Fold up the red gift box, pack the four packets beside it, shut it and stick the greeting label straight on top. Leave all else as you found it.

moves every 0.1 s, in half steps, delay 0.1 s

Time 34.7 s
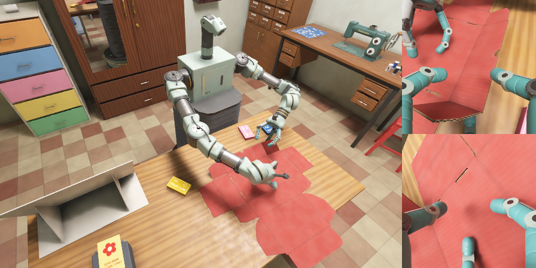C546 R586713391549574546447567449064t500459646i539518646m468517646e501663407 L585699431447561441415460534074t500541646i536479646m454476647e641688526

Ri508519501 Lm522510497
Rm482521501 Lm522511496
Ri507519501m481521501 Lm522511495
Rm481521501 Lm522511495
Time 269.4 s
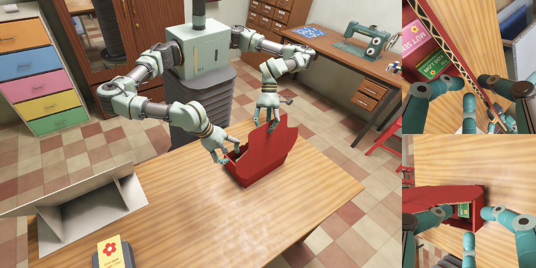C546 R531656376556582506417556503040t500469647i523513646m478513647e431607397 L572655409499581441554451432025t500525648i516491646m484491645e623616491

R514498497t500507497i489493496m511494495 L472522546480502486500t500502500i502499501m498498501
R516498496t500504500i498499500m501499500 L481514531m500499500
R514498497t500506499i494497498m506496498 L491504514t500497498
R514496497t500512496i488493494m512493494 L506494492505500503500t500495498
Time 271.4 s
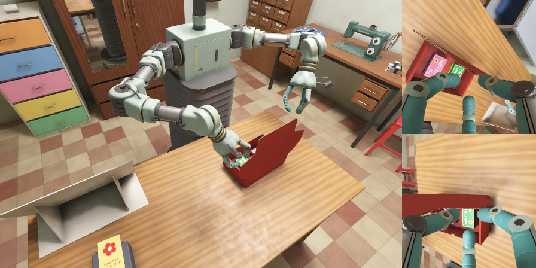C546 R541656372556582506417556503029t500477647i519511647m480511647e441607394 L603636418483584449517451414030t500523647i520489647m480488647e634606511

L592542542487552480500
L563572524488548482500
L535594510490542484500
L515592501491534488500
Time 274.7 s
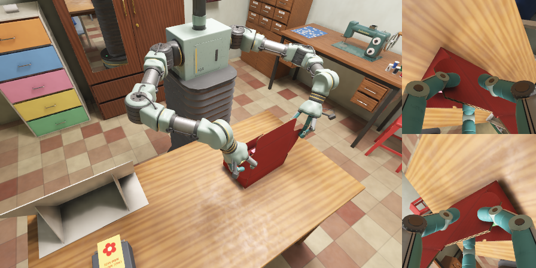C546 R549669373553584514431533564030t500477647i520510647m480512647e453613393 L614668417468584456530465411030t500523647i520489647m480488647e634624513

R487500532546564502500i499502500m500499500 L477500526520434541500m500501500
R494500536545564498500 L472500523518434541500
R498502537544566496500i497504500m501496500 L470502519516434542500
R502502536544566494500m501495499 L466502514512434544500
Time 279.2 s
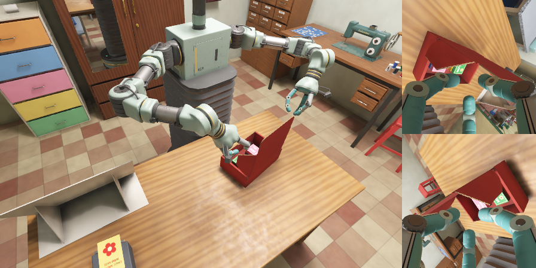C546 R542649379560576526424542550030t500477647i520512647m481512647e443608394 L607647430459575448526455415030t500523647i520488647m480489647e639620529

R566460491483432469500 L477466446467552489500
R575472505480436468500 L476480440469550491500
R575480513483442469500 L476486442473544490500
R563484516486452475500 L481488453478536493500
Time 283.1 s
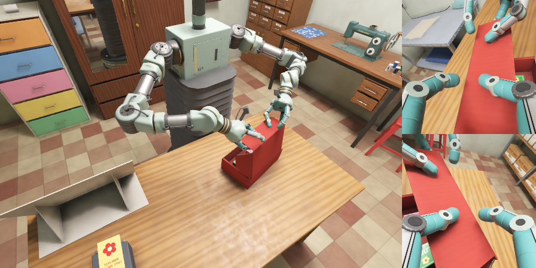C546 R561658395588548501498506400030t500477647i520512647m482513646e440631396 L585658415467544416407498536029t500524647i520489647m482489646e634640527

R497522507468506485500 L500518500478504466500
Rm503499500 L500512500m500497500
R500502498501504504500 L502502500502498501500m499497501
R501494494519502512500t500499500 L504496499515494519500t500501501m499497501
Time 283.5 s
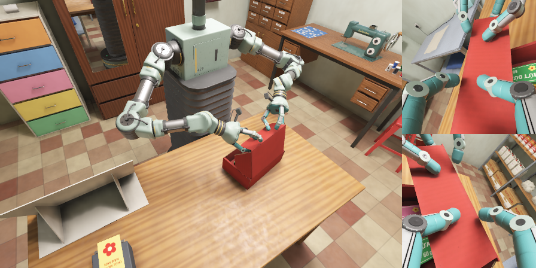C546 R561661396593536490495485401031t500478646i520512647m479513647e436643400 L584661416473537411410524537026t500521646i520489647m484489645e633645529

R502486491537502518500 L505488497527490537500t500502501m498497502
R504476491551502523500m505498498 L507480496535486552500m498498501
R504470491562502527500 L505476497541482562500t500503501m498499501
R504466493566504528500m501499499 L504472499542480566500t500502500m498502500
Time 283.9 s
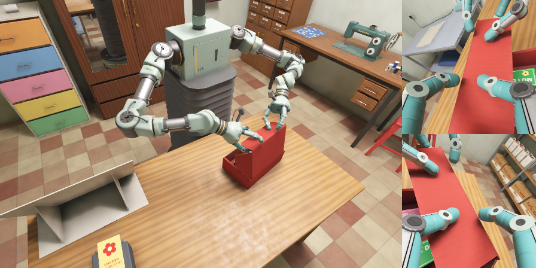C546 R561660395590543496495502400030t500476647i520512647m482512647e438637398 L585660415470542414406505535029t500521647i520489647m482486647e634643528

R505468495568510527500m498500501 L504474499544478566500t500502500
R505472497567516525500m497500501 L506476499544476564500t500502500
R507476496567520525500m497500501 L505480497545474563500
R507480494567522525500 L505480497545472563500m500501500
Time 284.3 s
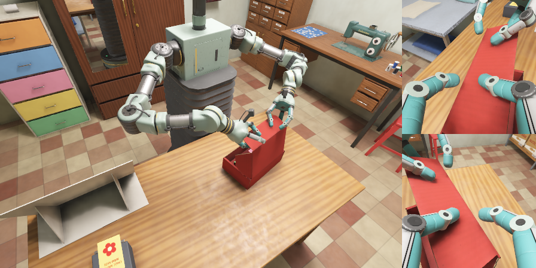C546 R562656394582556512487538408030t500477646i520512647m482511646e444628395 L586656415462549422410462520030t500523647i520489647m481488647e634640525

R507480494567524525500m499500500 L505482495545470561500t500499500
R504482493567524525500 L505482497545470561500
R481474490554520520500 L514476517538474551500
R446462488534512513500 L525466548527482537500
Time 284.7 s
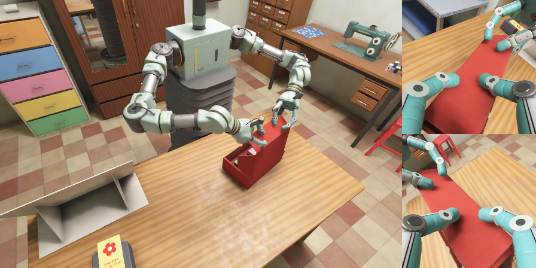C546 R563653393576561524469566432030t500477646i520512647m480511647e450625394 L587654414456554428429431492030t500523647i520489647m480489647e634639521

R425456487516506507500 L533462570515490519500
R424458491 L530464575506496509500
R448472496 L519474557
R473484498 L511486530
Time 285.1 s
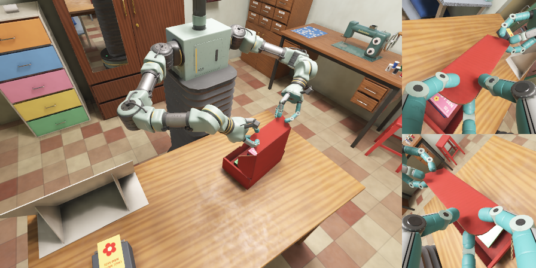C546 R554648391574561529461574445030t500477646i520512647m480511647e443622394 L591649423453555431442421477030t500523647i520489647m481489647e636636529

hold
R498498499 L500498502
hold
hold
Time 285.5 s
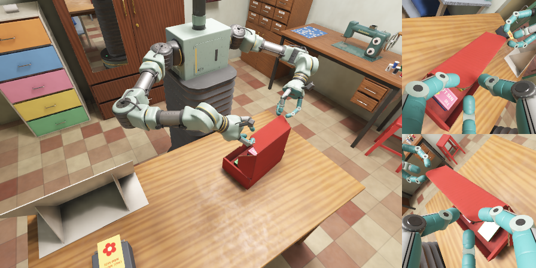C546 R551646390573561529461574445030t500477646i520512647m480511647e441621394 L593647426452555431443421477030t500523647i520489647m481489647e637635533

hold
hold
hold
R500498500
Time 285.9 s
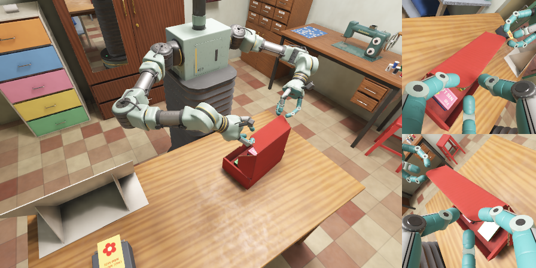C546 R550646391573561529461573445030t500477646i520512647m480511647e441621395 L593647427452555431443421477030t500523647i520489647m481489647e637635533

hold
hold
R499496502
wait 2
R481496488t500494500i505503500m495503500 L519496520t500505500i504497500m495497500
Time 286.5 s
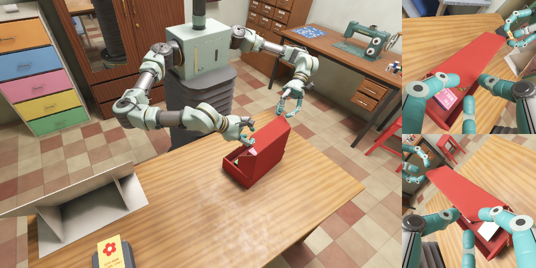C546 R550646390573561529461573445030t500477646i520512647m480511647e441621394 L593647426452555431443421477030t500523647i520489647m481489647e637635533

R462498470t500486500i513507500m487508500 L543498535501500498500t500514500i512493500m488493500
R447502438496498511500t500479500i518510500m482511500 L575502542512506489500t500521500i518489500m481489500
R444508417495496524500t500484500 L594506536526512478500
R460516400491494541500 L604508513539518466500
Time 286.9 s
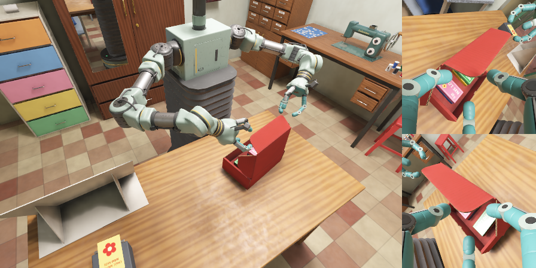C546 R545646384572563529459572444062t500460647i533519647m467519647e438621395 L600648431453558434440424475061t500539647i533481647m467481647e638633537

R482524397490494554500 L600514489550522460500
R511538407488492562500 L587526459554524457500
R535550422488494562500 L570540439553522455500
R560566449488494556500 L545556418546520459500
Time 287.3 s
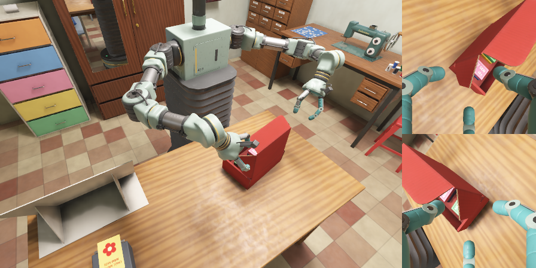C546 R542652367549582528443555439074t500455647i539522647m461522647e452611393 L617652430461582458423446466074t500545647i538477647m461478647e638621527

R575574479490496545500 L516566408539516464500
R575566515491496531500 L477562419527510475500
R565554540494498518500 L447552440517506484500
R548534555 L431536467
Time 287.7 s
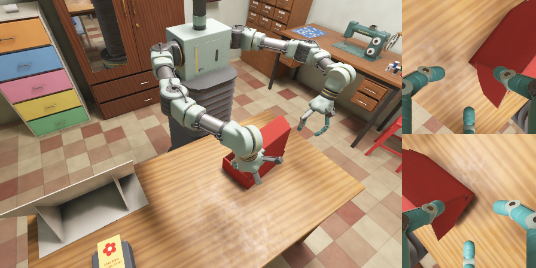C546 R553664364527593525434537435074t500455647i539522647m461522647e481608395 L620663416474595481412468465074t500545647i538477647m461477647e630613501

R533522556 L430524483
R520510541 L451512493
hold
hold
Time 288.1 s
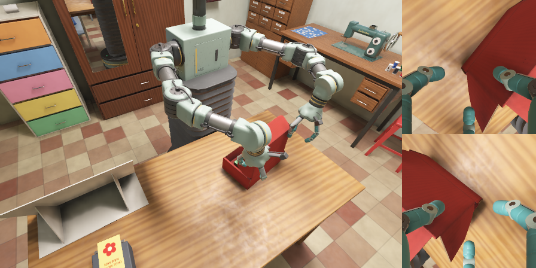C546 R559668371525594524433535434074t500455647i539522647m461522647e484610396 L610667413476596483411472465074t500545647i538477647m461477647e626615494

hold
hold
hold
R494498510502506501500 L499498513500490502500
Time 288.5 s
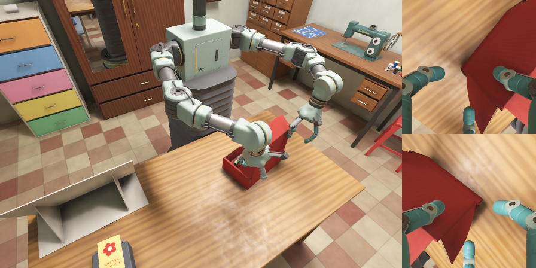C546 R559668371525594524433535434074t500455647i539522647m461522647e484610396 L610667412476596482411471465074t500545647i538477647m461477647e626615494

R491498512504512501500 L499498521501480506500
R490500517506518501500 L500500527504472509500
R490500517506520501500 L498500527505470511500
R494500518506520499500 L493502522505470511500
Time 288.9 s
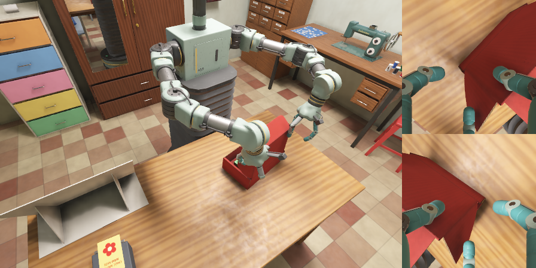C546 R558668373526593525429536440074t500455647i539522647m461522647e482611395 L610667415475595481416469455074t500545647i538477647m461477647e627616497

R498498517506520499500 L490502517503468512500
R500498518506518499500 L487502513501466512500
R500500518506518499500 L487500513501466512500
R501500520503516497500m499499500 L480502513498468511500
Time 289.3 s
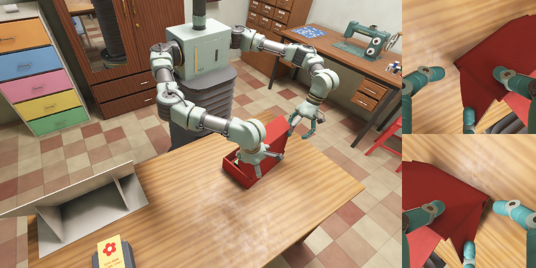C546 R558669375529592524423538449074t500455647i539522647m462523647e478612394 L609668418473593477428464440074t500545647i538477647m461477647e630619501

R501500522501514496500 L478500511496470507500
R502500526499510494500 L470502511495472505500
R500500527496508493500 L469500509493474504500m499501500
R501498522496504493500m499498500 L468500503494482501500
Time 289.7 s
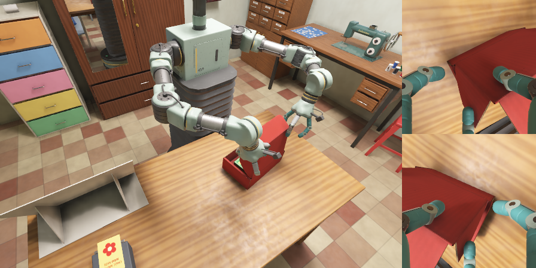C546 R559669378533592523420540455074t500455647i539522647m462524646e474614394 L606669419473592471441460429074t500545647i538477647m462476647e631623505

R501498520496502493500 L469500497494490499500m499503500
R500498516 L469498491494498499500
R499500515499502496500 L473498488
Rm498497500 L480498492m498504500
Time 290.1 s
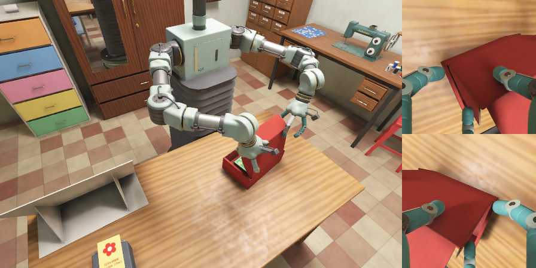C546 R559669381536591520421542456074t500455647i539522647m462524646e471615393 L601669418475591466445458428074t500545647i538477647m462476647e632625507

R499498506
R499498504500500498500 Lm498504500
Lm498504500
Lm498504499
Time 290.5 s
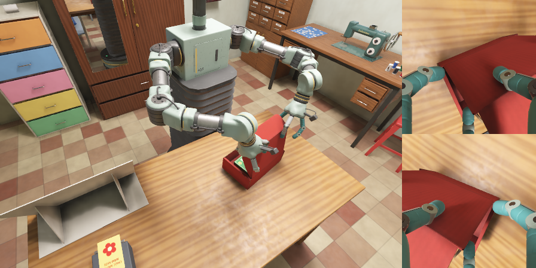C546 R559669382537591520421542456074t500455647i539522647m461523646e470615393 L599669417475590466445457428074t500545647i538477647m462477647e631625506

hold
R494500508495498497500 L493500506495502495500
R488506517490494492500 L485506514489506490500m498504500
R479512525482490486500 L476512522482510486500
R477516532478486483500 L471516527479512482500
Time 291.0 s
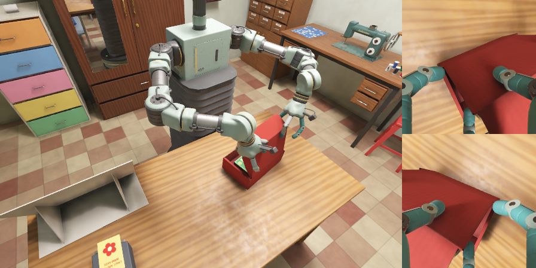C546 R559670382539590518422543454074t500455647i539522647m461522646e468616393 L599670418476590464443457430074t500545647i538477647m460478646e631626507

R475518533475484481500 L469518528479516478500
R477520532474482484500m500499501 L471522527480518476500m500502500
R477524532474480485500 L471524527480518476500
R477528532476480487500 L472530529482518477500m501501501
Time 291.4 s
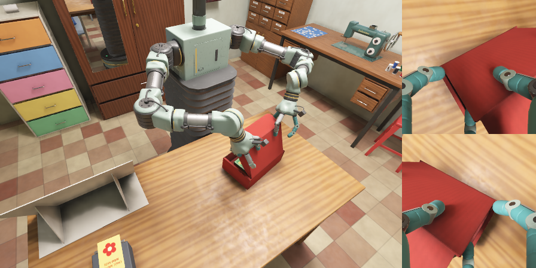C546 R555673387546588510431543442075t500455647i539522647m459522647e458620393 L594672422483588455433457440075t500545647i538477647m459479646e633629512

R475532533477480491500m502499500 L472534531489518478500m502501501
R476536530477482497500 L474536529495518477500m503501500
R478538528479484505500m503499499 L477538526503518477500m504501500
R481536525480486511500m503498499 L478538521507516478500m505502499
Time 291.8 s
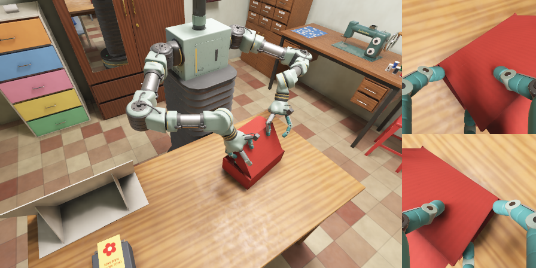C546 R551678392551586504441538429076t500455647i539522647m459523647e451623393 L590678426490586450422462451076t500545647i538477647m458477647e634631515

R486528520486490511500m503498499 L486530518509512484500
R493516512t500501500 L490518511506506490500t500499499m504503499
Rm501500500
Rm499501500 L497500503501500498500m502502500
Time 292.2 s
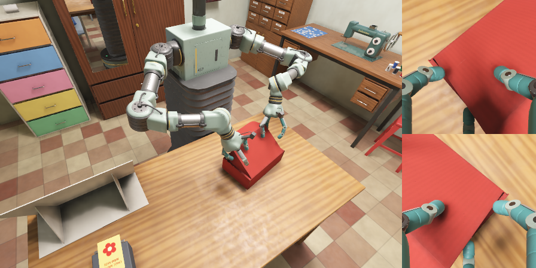C546 R549684395546589499444528422073t500455647i539522647m462522646e451623393 L588683429495589454415472456074t500546647i538477647m462478646e633631513

R499498502498500500500 L499498502
Lt500498500
hold
Lm501502500
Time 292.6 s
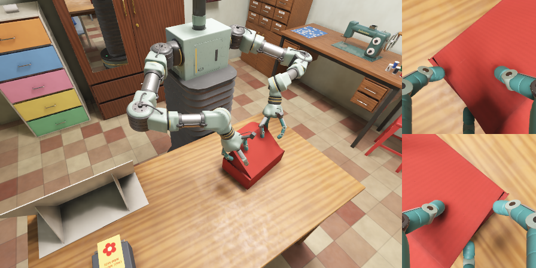C546 R549684395546589498444527422074t500455647i539522647m461522646e452623393 L588684429496589454415473455074t500546646i538477647m462478646e633631512

Lt500497500
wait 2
R498500500 Lt500498501
Lt500498501m500502501
Lm500502500
Lt500498500
R500498502 Lm500501500
Rt500501500 Lm500501500
R498496499t500497500i504502500m496502500
R488486484t500486500i511507500m489506500
R476472469500502502500t500475499i518510500m482510500
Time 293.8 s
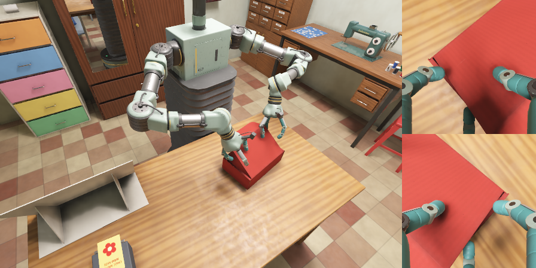C546 R549684395546589498444527422075t500455647i539523647m461523646e452623393 L588684429496589454415473455073t500544647i538477647m461478647e633631512

R472444476504516509500t500481500i516509500m484509500 Lt500499499
R473422498509534521500t500491500m490506500
R483408533511550530500 Lm500501499
R497412556514560536500
